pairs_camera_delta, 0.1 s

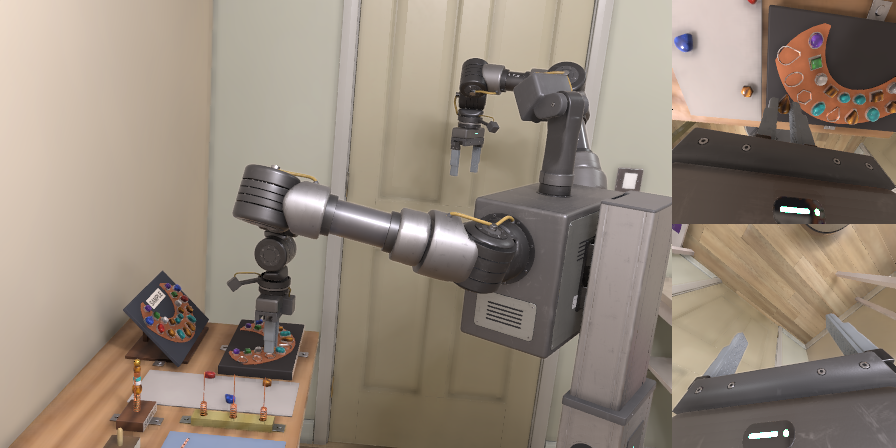R 367 -155 1971, -7 97 23, -62 14 -77, 110. L -140 258 1479, -7 97 23, 17 -22 96, 17. Base. Camera 670, 7 -97 -23

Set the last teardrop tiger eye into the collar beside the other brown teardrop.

R: position x=+0 y=+0 z=-1 | L: position x=+18 y=-9 z=+52 rotation rx=+0.1 ry=+1.0 rz=+0.0 grip=-17 | base forward=+0 left=+0 turn_left=+0.0
